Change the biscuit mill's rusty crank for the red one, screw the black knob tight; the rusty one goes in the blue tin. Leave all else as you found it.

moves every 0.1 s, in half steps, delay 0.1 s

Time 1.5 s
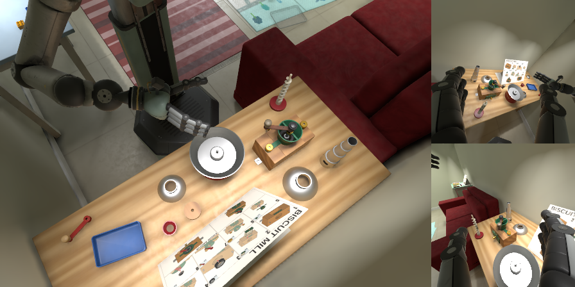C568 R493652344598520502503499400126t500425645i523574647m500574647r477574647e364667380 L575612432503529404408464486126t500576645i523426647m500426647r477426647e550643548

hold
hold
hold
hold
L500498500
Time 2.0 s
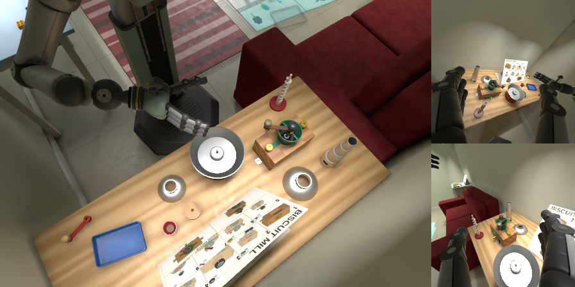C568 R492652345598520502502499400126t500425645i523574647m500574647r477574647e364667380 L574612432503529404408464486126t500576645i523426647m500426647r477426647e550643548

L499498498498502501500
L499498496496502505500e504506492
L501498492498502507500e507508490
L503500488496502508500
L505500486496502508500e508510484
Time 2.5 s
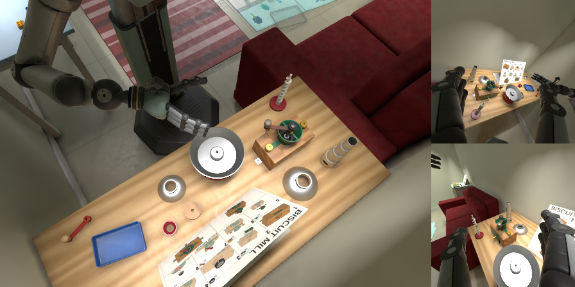C568 R492652345598520502502499400126t500425645i523574647m500574647r477574647e364667380 L575611430500527404409460489126t500576645i523426647m500426647r477426647e551644546

L505500484495504509500e511514479
L504498479494506512500e514510479
L505500476494506512500e514510476
L506500472493506513500e515512473
L504502466494506515500e517514469
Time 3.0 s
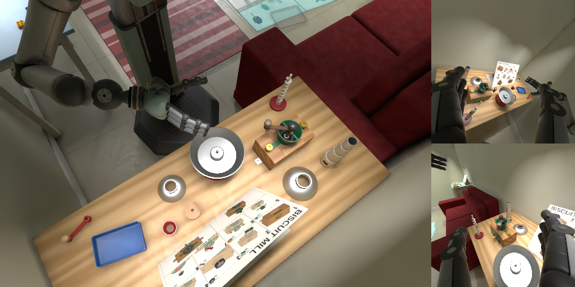C568 R492652345598520502502499400126t500425645i523574647m500574647r477574647e364667380 L577612424493522403413450495126t500576645i523426647m500426647r477426647e554647541

L503504465495508516500e520512467
L504504459495508516500e520510464
L503506455495510516500e522510460
L501508452498510517500e523508457
L497510447498510517500e524506456
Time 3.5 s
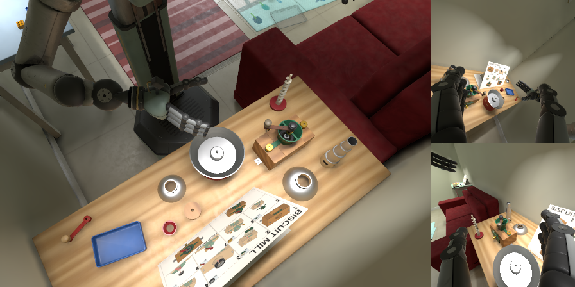C568 R492652345598520502502499400126t500425645i523574647m500574647r477574647e364667380 L578614413481515403423437505126t500576645i523426647m500426647r477426647e559650532

L493512442498512517500e525502453
L491514439501512517500e527500449
L490514435502512516500e528496448
L488518431504512515500e528492448
L484522429505512514500e529488445
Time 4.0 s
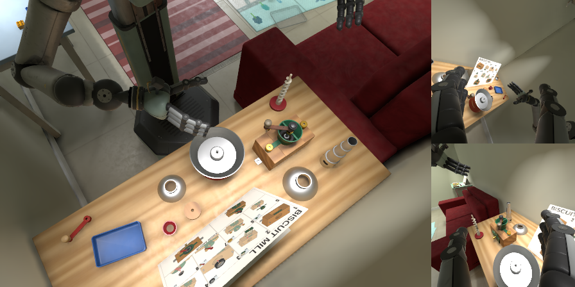C568 R492652345598520502502499400126t500425645i523574647m500574647r477574647e364667380 L577618395468511406435425513126t500576645i523426647m500426647r477426647e567650518

L481524429509512511500e529486445
L478528429510512510500e529480442
L476530430512510509500e527476444
L478532431515510506500e526472445
L478538436515508503500e526466445
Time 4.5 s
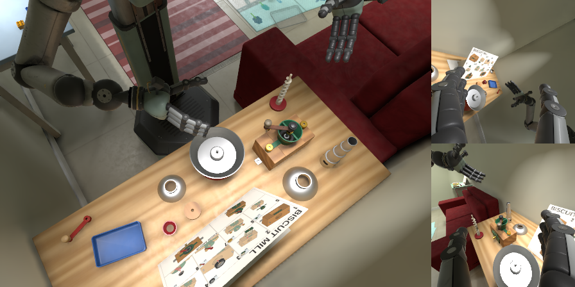C568 R492652344598520502502499400126t500425645i523574647m500574647r477574647e364667380 L571626375456516412445418513126t500576645i523426647m500426647r477426647e575645503

L481542439516508501500e524462446
L485544441519506498500e523458447
L491546446519504495500e521454449
L497548454521502494500e519450453
L505550461521500491500e517448457
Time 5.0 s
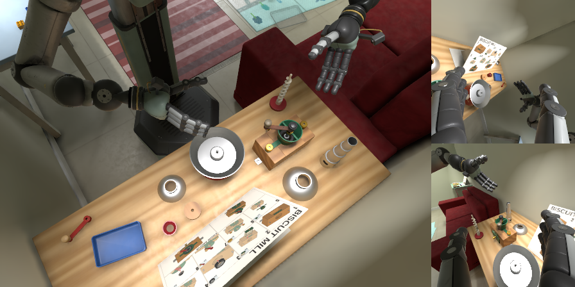C568 R492652344598520502502499400126t500425645i523574647m500574647r477574647e364667380 L567639358450530419445417503126t500576645i523426647m500426647r477426647e581635489

L513552467521498489500e515446458
L517550477522500486500e513444457
L516548485525500483500e508442458
L512546493528502484500e504440456
L508544504528504484500e502438460
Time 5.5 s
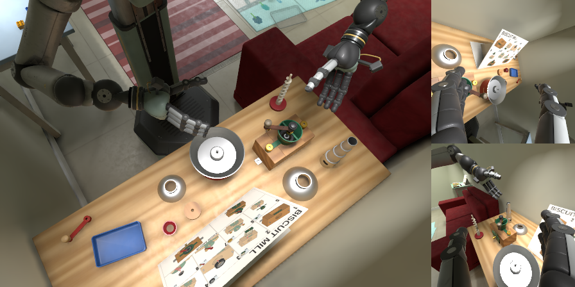C568 R492652344598520502502499400126t500425645i523574647m500574647r477574647e364667380 L571653351454553429435425486126t500576645i523426647m500426647r477426647e585620478

L504542512529506482500e500438457
L504538522533508480500e495438454
L506530531534508482500e493436455
L512524539535506480500e490434457
L520518545534504479500e486436463
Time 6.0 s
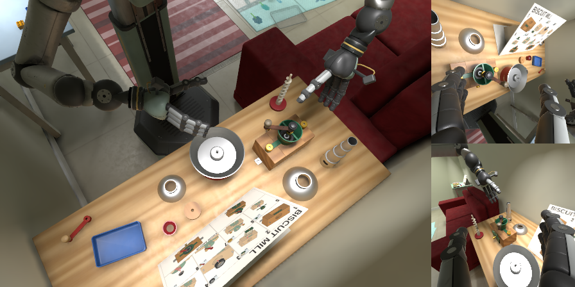C568 R492653344598520502502499400126t500425645i523574647m500574647r477574647e364667380 L574665356461578451423443471126t500576645i523426647m500426647r477426647e585603467

L527510548533502480500e486436468
L532504548531500481500e483444468
L538494549530498480500e481444472
L541488549527496479500e480446475
L544482547524494482500e480450477
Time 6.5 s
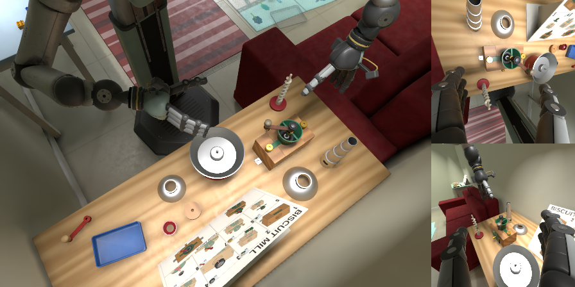C568 R492652344598520502502499400126t500425645i523574647m500574647r477574647e364668380 L583667370477595477415469458126t500576645i523426647m500426647r477426647e581587460

L543478545522494483500e480456480
L540476542518494484500e481462482
L538474539516492485500e482464486
L532476536515492486500e483470485
L528478529511494489500e485474487
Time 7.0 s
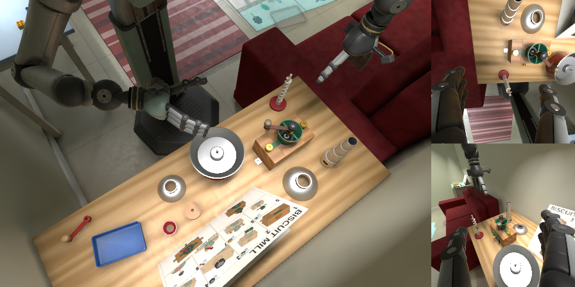C568 R492652344598520502502499400126t500425645i523574647m500574647r477574647e364668380 L595661381493599493415490448126t500576645i523426647m500426647r477426647e577575457

L522480526508494491500
L517482519507496492500
L511488514506498495500
L506494511503498498500
L502496506
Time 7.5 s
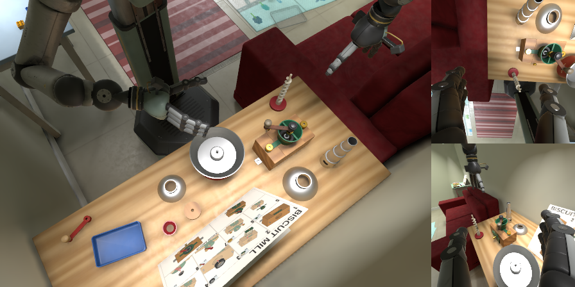C568 R492652344598520502502499400126t500425645i523574647m500574647r477574647e364668380 L600657386500600500417500445126t500576645i523426647m500426647r477426647e574570455

hold
hold
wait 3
L498498504
hold
hold
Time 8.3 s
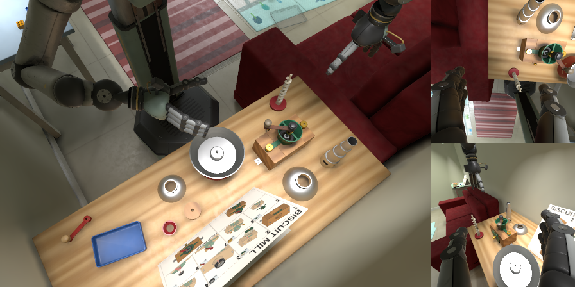C568 R492652344598520502502499400126t500425645i523574647m500574647r477574647e364668380 L600656387500600500417500444126t500576645i523426647m500426647r477426647e574570456

hold
R502500503t500503500i500497500m500497500r500497500 L497500502499500498500t500496500i500504500m500504500r500504500
R505502504t500507500i500493500m500493500r500493500 L494500499t500493500i500507500m500507500r500507500
R510504503498498501500t500510500i500491500m500491500r500491500 L493502498495502496500t500490500i500510500m500510500r500510500
R515508503500498503500t500511500i500490500m500490500r500490500 L489504496491504495500t500490500i500510500m500510500r500510500
R522512506500496503500t500509500i500490500m500490500r500490500 L485506494490504493500t500491500i500510500m500510500r500510500
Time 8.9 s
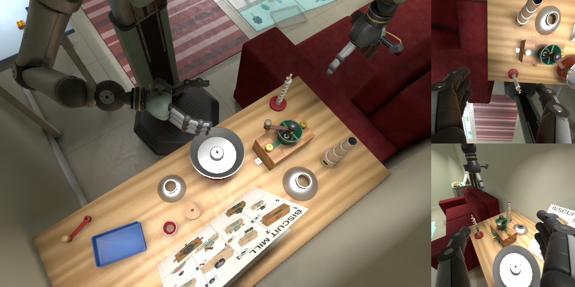C568 R494653344598520503503499400115t500433646i523565647m500565647r477565647e365668379 L599657386502600497416500445114t500567645i523435647m500435647r477435647e575570457

R528514506500496503500t500507500i500489500m500489500r500489500 L481508489487506490500t500492500i500510500m500510500r500510500
R533518507500496503500t500506499i500489499m500489499r500489499 L478510484486506488500t500494500i500511500m500511500r500511500
R537522509501496504500t500506499i500489499m500489499r500489499 L474512480483506488500t500494500i500511500m500511500r500511500
R539522508499494506500t500507499i500489500m500489500r500489500 L469516476483508488500t500493500i500511500m500511500r500511500
R540522507499494506500t500508499i500489500m500489500r500489500 L466516476483510488500t500492499i500511500m500511500r500511500
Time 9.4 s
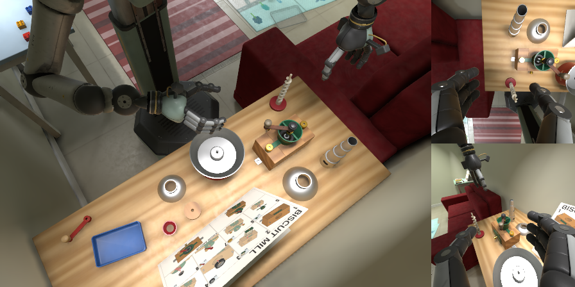C568 R503659346597523507507499400088t500443645i523549646m500549646r477549646e371670374 L594660381512598484413502450088t500557646i523451647m500451647r477451647e578571464

R542522508500494503500t500508500i500489500m500489500r500489500 L462516471486510488500t500492499i500511500m500511500r500511500
R540520509500494503500t500509500i500489500m500489500r500489500 L462518471490510490500t500491500i500512500m500512500r500512500
R539522508501494504500t500510500i500494500m500494500r500494500 L461520469495512494500t500490500i500512500m500512500r500512500e491502469
R539522508501494504500t500510500i500495500m500495500r500495500 L463518468499510496500t500490500i500511500m500511500r500511500e487502460
R540522509500494503500t500510500i500496500m500496500r500496500 L462518466502510496500t500490500i500505500m500505500r500505500
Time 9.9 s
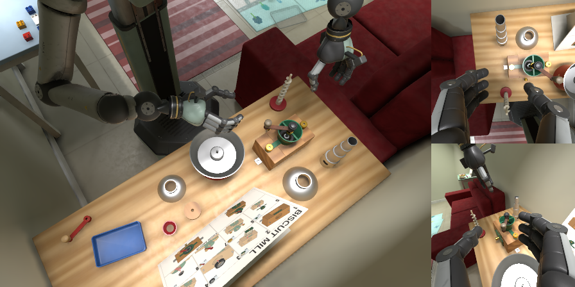C568 R515665348595527513514500401063t500455645i523535646m500535646r477535646e382672368 L584665372518595474409506459060t500546645i523468647m500468647r477468647e578573462

R539522508498494504500t500510500i500496500m500496500r500496500 L463518468503510498500t500490500i500504500m500504500r500504500
R540522509499494506500t500504500 L464518470504512499500t500489500
R540522509501494504500t500515498i500491499m500491499r500491499 L464516470507512502500t500499500
R530528507500496503500t500502500i500499500m500499500r500499500 L466516468511510504500t500491498i500506499m500506499r500506499
R521536504500498503500t500502500i500499500m500499500r500499500 L467516470516510508500t500498500i500500499m500500499r500500499
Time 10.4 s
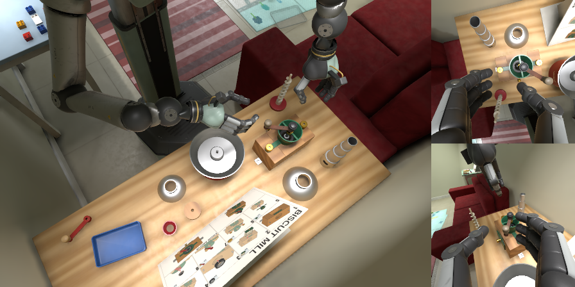C568 R526672350593530519520500402043t500468644i523528646m500528646r477528646e393674364 L574671362516596477405508469044t500535645i523473647m500473647r477473647e573574450

R511540504500498500500i500503501m500503501r500503501 L470514470517510509500t500495500i500499500m500499500r500499500
R501540502 L476512476517508509500t500497500
R498536504i500502500m500502500r500502500 L479510483516506508500
R500530503 L482506486513504507500
R500528503 L486506488510504507500t500499500
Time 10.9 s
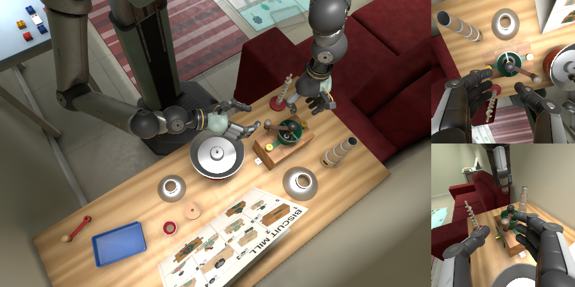C568 R528683351593530520521500402045t500467645i523530647m500530647r477530647e395677367 L567675355506599492403504477038t500529645i523473647m500473647r477473647e564578434

R500524503 L488506491509504508500
R500518503 L491502495508504507500
R500514503 L494500495505502504500
R500508503 L495500496
R500504503 L496500501501500502500
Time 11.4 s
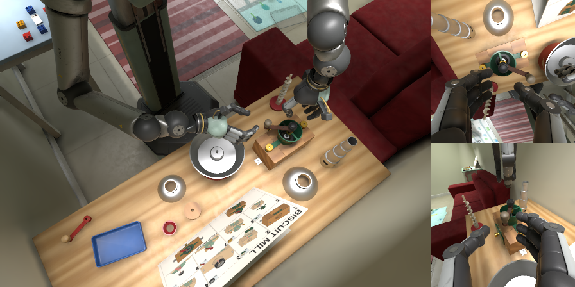C568 R528689351593530520521500402046t500467645i523531647m500531647r477531647e394678369 L564676352501600499402501480038t500529645i523473647m500473647r477473647e556581426

hold
hold
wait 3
R499496506 L501498504
hold
hold
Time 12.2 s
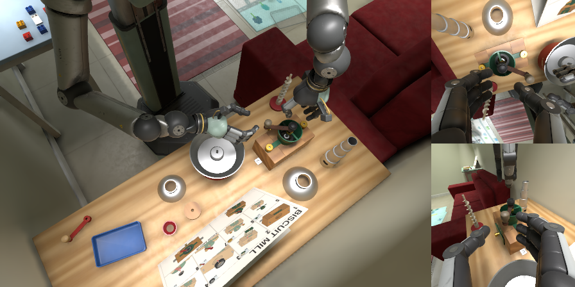C568 R528689351593530520521500402046t500467645i523531647m500531647r477531647e394678369 L564676352500600500402500480038t500529645i523473647m500473647r477473647e556581425

hold
R508502504 L501512502500502500500
R520508503500498500500 L503526500
R535512503 L506546501500504500500
R546514505500498500500 L507558500500504500500
R545516509 L504558502500504500500
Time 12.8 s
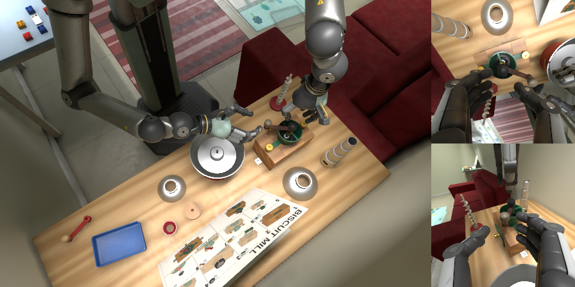C568 R532690351593530521522500402046t500467645i523531647m500531647r477531647e398678368 L565682352500600500402500481038t500529645i523473647m500473647r477473647e555585423

R536510508 L501544502
R525506509498500501500 L498530504
R515504509 L498518504
R506500505 L500508503
hold
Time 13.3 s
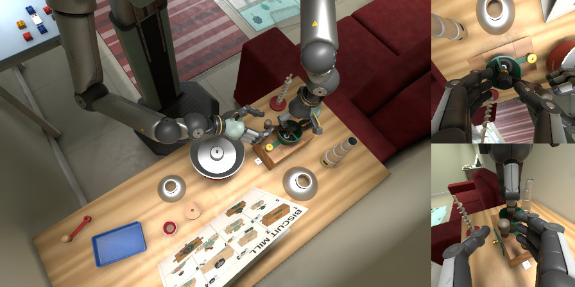C568 R541694353593531521523500403046t500467645i523531647m500531647r477531647e406680368 L565693352500600500401500483038t500529645i523473647m500473647r477473647e555592422

hold
hold
Rt500503500i500497500m500497500r500497500 L500498503500498500500t500497500i500504500m500504500r500504500
Rt500507500i500493500m500493500r500493500 Lt500493500i500507500m500507500r500507500
Rt500510500i500490500m500490500r500490500 L500498503500498500500t500490500i500510500m500510500r500510500
Rt500503500i500498500m500498500r500498500 L498498504500496500500t500490500i500505500m500505500r500505500
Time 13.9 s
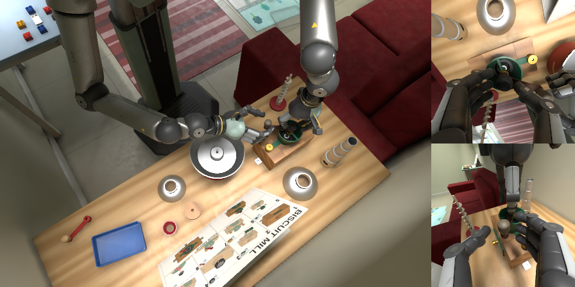C568 R541694353593531521522500403041t500469645i523528647m500528647r477528647e407680368 L565694351500600500402500482033t500526645i523476647m500476647r477476647e555592421

Rt500514496i500493498m500493498r500493498 L498498504500496500500t500501500i500505500m500505500r500505500
Rt500501500i500498500m500498500r500498500 L500500503500494500500t500495498i500503499m500504498r500503499
Rt500503500i500496500m500496500r500496500 L500500503500490500500t500482492i500509497m500512496r500509497
Rt500509497i500495499m500495499r500495499 L500498503500480500500t500469484i500515493m500517493r500515493
Rt500499501i500500501m500500501r500500501 L500498503500446500500t500468483i500515494m500520493r500515494
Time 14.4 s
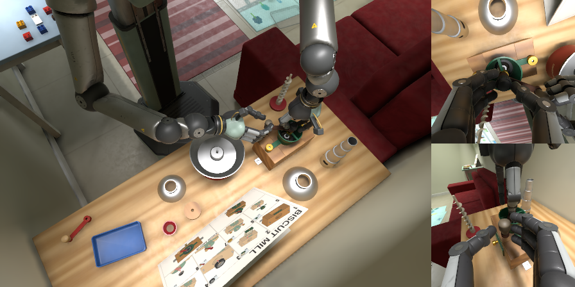C568 R541694353593531521522500403025t500478644i523521646m500521646r477521646e407680368 L565694351500600500403500477022t500521644i523485646m500481647r477485646e554593421

Rt500502500i500499500m500499500r500499500 L500496503499408498500t500470484m500524491r500511496
Rt500504500i500497500m500497500r500497500 L501496502499392498500m500526490
Rt500502500i500498500m500498500r500498500 L502496503500388500500t500474486i500511496m500527489r500502500
Rt500497501i500500501m500500501r500500501 L502496503501388502500t500476487i500510496r500499500
Ri500502501r500502501 L502496503500388500500t500477489i500509497m500525490r500498501e492512493
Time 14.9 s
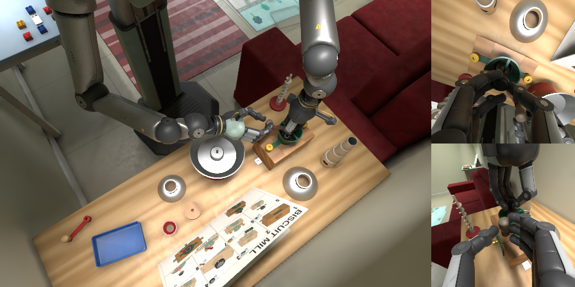C568 R541694353593531521522500403017t500483643i523517646m500518646r477517646e407680368 L564694350500600500448500415019t500515643i523490644m500478647r477500640e555598421

Rm500501500 L501496504500388500500t500479490i500508497m500524491r500497501e494502495
R501498504t500498501 L501496504500388500500t500480490i500507497e494502492
L502498503500388500500t500480491i500506498m500523492r500497502e493504490
L502496503500386500500t500481491m500522492
L501496504500390500500t500482492i500505498e494506492
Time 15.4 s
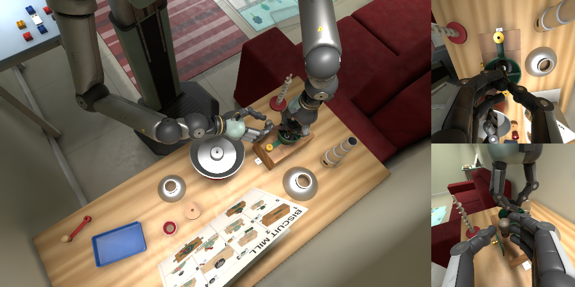C568 R542694353593531521522500403023t500479645i523519647m500520647r477519647e407681368 L565694349500600500549500413019t500516643i523490644m500479647r477497641e554600420

L501498504500390500500m500521492e494500492
L501498504500390500500t500483492r500499500e494502492
L501496504498388501500t500484493i500504498m500520493e498502497
L501498504500388500500r500498500e496502498
Re506502498 L501498504500388500500e495504496
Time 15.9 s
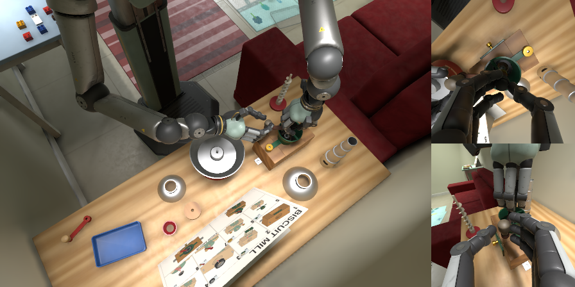C568 R542694353593531521522500403023t500479645i523519647m500520647r477519647e407680368 L566694349500600500600500498019t500516644i523490644m500479647r477495642e553600420

L499496506500388500500e496506498
L499498506500388500500t500482492i500505498m500521492r500501500e499500496
Rm500499500 L499498506500390500500
L499496506500390500500e499504496
L499496506498390501500e503498500
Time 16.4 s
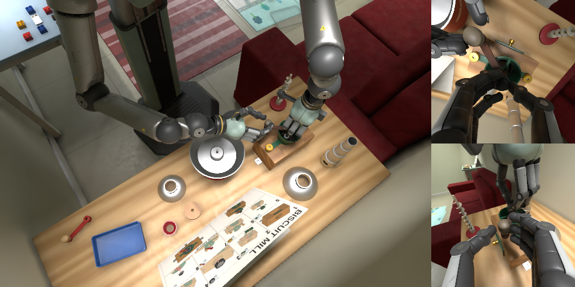C568 R542694353593531521522500403023t500479645i523519647m500520647r477519647e407680368 L567694350500600500551500586019t500517644i523490644m500479647r477495643e554601420

Re503496498 L499496506500390500500e500498500
L499496506500390500500e496500498
L498496504500390500500e498502497
L498496504498388501500e502502499
Re504500499 L498496504498396501500
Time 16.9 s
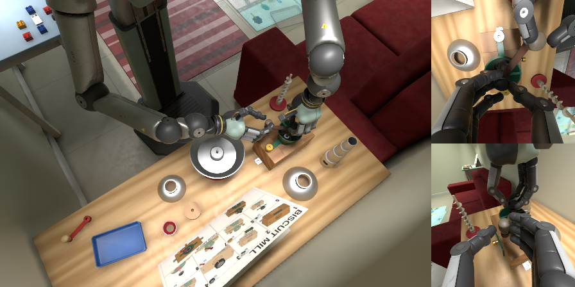C568 R541694353593531521522500403023t500479645i523519647m500519647r477519647e407680368 L566694351500600500451500587019t500517644i523490644m500479647r477495642e555600421

L500498503500436500500e495510494
hold
hold
hold
Lt500487495i500503499m500516495
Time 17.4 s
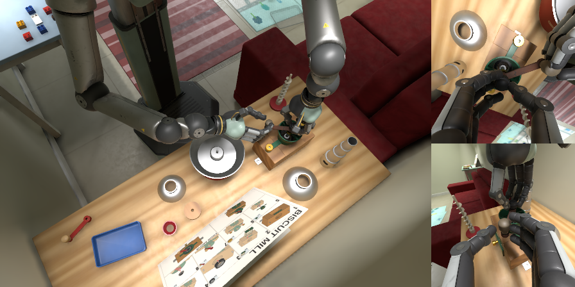C568 R541694353593531521522500403023t500479645i523519647m500519647r477519647e407679368 L566694351500600500415500553019t500517644i523490644m500479647r477495642e556601422

L501496502500506500500t500495499i500501500m500505499
L501496502500512500500t500501500i500499500m500499500
L501498502497522500500r500499500
L501498502497556500500t500500499r500498500
L503498500500592500500t500500499i500499500m500499500
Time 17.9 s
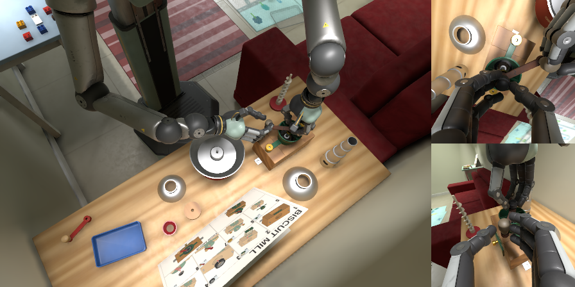C568 R541694353593531521522500403023t500479645i523519647m500519647r477519647e407679368 L566694351500600500424500565024t500520645i523489644m500478647r477495642e556600422

L502498499500606500500t500502500i500497500m500497500r500496501
L499498498499612498500t500506500i500489501m500494500r500489502
L498496501499612498500t500508500i500489501m500496499r500485503e488472494
L500496503500610500500t500507500i500491502m500499499r500486503
L500496503500610500500t500503500i500495501m500502499r500491502e485490491
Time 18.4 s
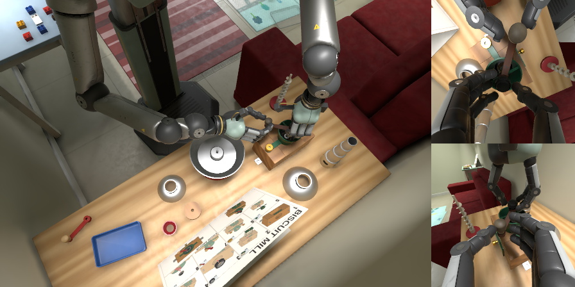C568 R541694353593531521522500403023t500479645i523519647m500519647r477519647e407680368 L566694350500600500516500599035t500526645i523479645m500473647r477483645e554595421

L496498501500610500500i500497501r500495501e491502492
L497500502500612500500t500499500m500501500e495508494
L498500504500610500500e496508495
Rt500501500 L498498504500610500500r500499500e496506495
L498500504500610500500e496504495
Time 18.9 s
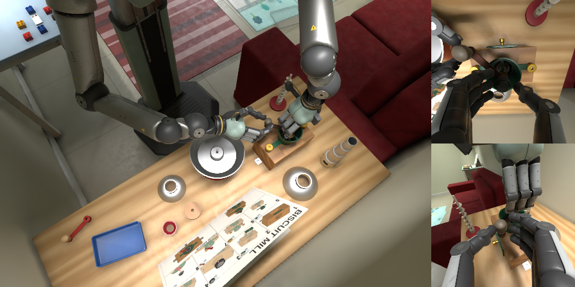C568 R541694353593531521522500403023t500479645i523519647m500519647r477519647e407680368 L566693350500600500593500536035t500527645i523476646m500475646r477476646e553593420

L497498502497610500500e496502498
L498498504499610498500e495504496
L498498507500612500500e498504497
L496498505500610500500e498504497
L499498506500610500500e498506497
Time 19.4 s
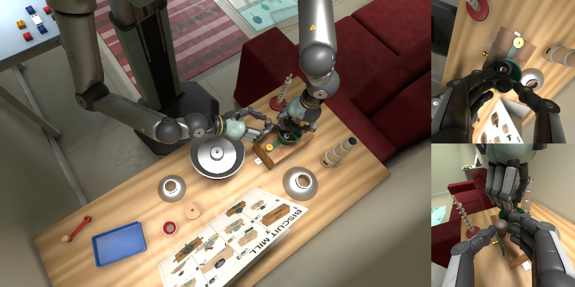C568 R541694353593531521522500403022t500479645i523519647m500519647r477519647e407680368 L565694350500600500577500436034t500527645i523476646m500475646r477476646e553593420

L499498506500610500500e498504497
L498500504500610500500e498502497
L501498504497610500500e496502498
L501498504498612501500e499504498
L501498504500612500500e498502497
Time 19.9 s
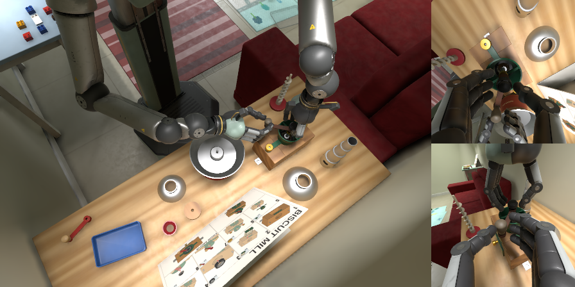C568 R541694353593531521522500403022t500479645i523519647m500519647r477519647e407680368 L565693350500600500484500401034t500527645i523476646m500475646r477476646e553592420

L500500503499610498500e494504495
Rt500499500 L500496503499610498500e499502498
L500496503500610500500
L500498503500604500500e491490495
L500498503498564501500
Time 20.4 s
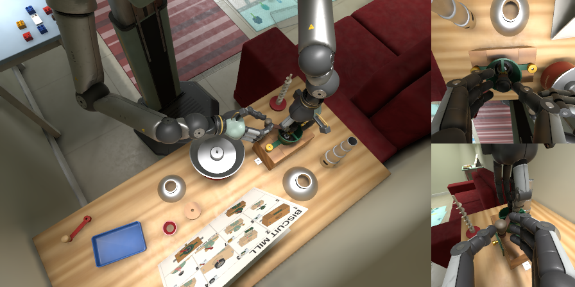C568 R541694353593531521522500403023t500479645i523519647m500519647r477519647e407680368 L565693350500600501407501464034t500527645i523476646m500475646r477476646e553591420

L501500504500522500500
L501498504500504500500
Rt500501500
Lt500499500i500501500m500501500r500501500
L500498503500498500500t500496500i500505500m500505500r500504500
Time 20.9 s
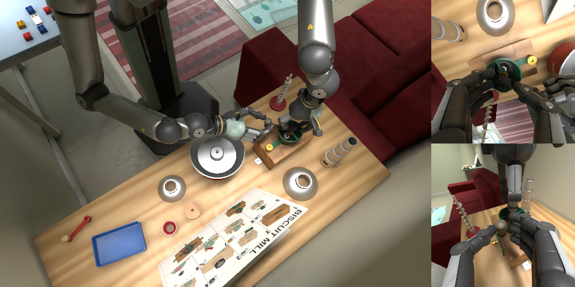C568 R541694353593531521522500403023t500479645i523519647m500519647r477519647e407680368 L566694350500600500401500484034t500527645i523476646m500475646r477476646e552590420

Lt500492500m500508500
L498498504500496500500t500494500i500505500m500505500r500504500
Li500505500m500505500r500504500
L500498503500496500500t500502500i500505500m500499500r500504500
L500500503500494500500t500502500r500504500
